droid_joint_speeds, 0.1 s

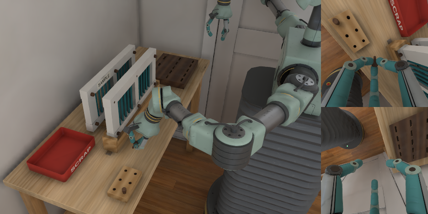R joints 121 55 -96 117 -108 123 -110, 393 -270 269, 0 0 -100, 64 -77 0, 62, tips 0 -39 147, 33 19 146, -34 20 147. L joints 99 70 -104 109 97 -79 -114, 523 409 103, 40 2 -92, 92 1 40, 9, tips 0 13 145, 10 -5 146, -11 -7 145. Torso joints 341. Base. Camera 181 1078 847, 28 -74 -61, -93 -37 2

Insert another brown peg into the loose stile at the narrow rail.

[0.00, 0.00, 0.00, 0.00, 0.00, 0.00, 0.00, 0.56, 0.000, 0.000, 0.000, 0.000, 0.000, 0.000, 0.000, 0.000, 0.000, -0.33, -0.29, 0.11, 0.84, -1.58, -0.29, 1.62, 0.92, 0.000, 0.000, 0.000, 0.000, 0.000, 0.000, 0.000, 0.000, 0.000, 0.000, 0.000, 0.000, 0.00]
